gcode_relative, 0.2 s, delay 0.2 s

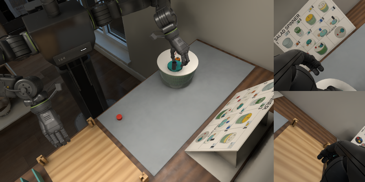R 514 -189 194, 0 0 -100, 100 0 0, 59, tips 13 3 105, 18 75 106, 3 75 105, -10 76 102, -24 78 91. L 479 372 199, 0 0 -100, -98 -19 0, 37, tips 13 -15 104, 20 -64 106, 6 -64 105, -8 -34 52, -18 -33 48. Base. Camera 968 -89 804, -58 28 -77, 53 84 -10

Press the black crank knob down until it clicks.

T1 G91 G1 X-0.8 Y-1.3 Z0.1 A0.0 B0.0 C0.0 S59.5
T2 G91 G1 X-0.6 Y-1.8 Z-2.1 A0.1 B-0.1 C0.0 S37.0
